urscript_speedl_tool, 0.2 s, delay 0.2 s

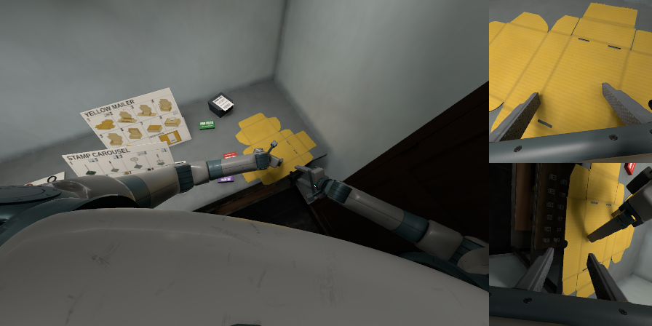R 278 806 342, -28 74 61, -30 -67 68, 64. L 152 855 477, 32 78 54, 86 0 -52, 118. Base. Camera 874, 0 89 45, 100 0 0

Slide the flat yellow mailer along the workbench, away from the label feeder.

speedl(in_tool([0.000, 0.000, 0.000, 0.00, 0.00, 0.00]), a=5) # right
rq_move(128) # right
speedl(in_tool([-0.060, 0.034, -0.050, -0.14, -0.01, 0.12]), a=5) # left
rq_move(20) # left
set_base([0.000, 0.000, 0.00])
